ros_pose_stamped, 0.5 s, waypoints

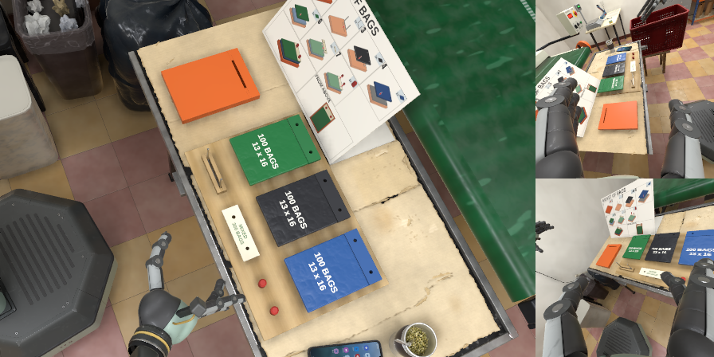R 376 -445 1086, 75 50 -43, 33 -85 -42, 108, tips 0 -65 146, 23 98 133, 0 61 148, -23 98 133. L 566 138 1129, 2 -91 -41, -93 14 -35, 126, tips 0 76 145, 23 -74 147, 0 -74 147, -23 -74 147. Base. Camera 281 -616 2013, 29 24 -93, 82 -56 12
right_pose: {position: {x: 0.3765, y: -0.4450, z: 1.0862}, orientation: {x: -0.845, y: -0.048, z: -0.458, w: 0.272}}
right_gripper: {position: 0.1082}
right_thumb: {thumb_x: 0.0000, thumb_y: -0.0647, thumb_z: 0.1459}
right_index: {index_x: 0.0230, index_y: 0.0981, index_z: 0.1331}
right_middle: {middle_x: 0.0000, middle_y: 0.0612, middle_z: 0.1479}
right_ring: {ring_x: -0.0230, ring_y: 0.0981, ring_z: 0.1331}
left_pose: {position: {x: 0.5663, y: 0.1381, z: 1.1289}, orientation: {x: 0.473, y: -0.693, z: 0.456, w: 0.297}}
left_gripper: {position: 0.1261}
left_thumb: {thumb_x: 0.0000, thumb_y: 0.0757, thumb_z: 0.1449}
left_index: {index_x: 0.0230, index_y: -0.0741, index_z: 0.1465}
left_middle: {middle_x: 0.0000, middle_y: -0.0741, middle_z: 0.1465}
left_ring: {ring_x: -0.0230, ring_y: -0.0741, ring_z: 0.1465}
base: {forward: 0.0000, left: 0.0000, turn_left: 0.000}

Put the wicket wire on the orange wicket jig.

right_pose: {position: {x: 0.4666, y: -0.4167, z: 1.0051}, orientation: {x: -0.889, y: 0.030, z: -0.409, w: 0.205}}
right_gripper: {position: 0.0969}
right_thumb: {thumb_x: 0.0000, thumb_y: -0.0559, thumb_z: 0.1462}
right_index: {index_x: 0.0230, index_y: 0.1025, index_z: 0.1294}
right_middle: {middle_x: 0.0000, middle_y: 0.0497, middle_z: 0.1478}
right_ring: {ring_x: -0.0230, ring_y: 0.1025, ring_z: 0.1294}
left_pose: {position: {x: 0.5661, y: 0.1383, z: 1.1291}, orientation: {x: 0.473, y: -0.693, z: 0.457, w: 0.297}}
base: {forward: -0.0001, left: 0.0001, turn_left: 0.000}
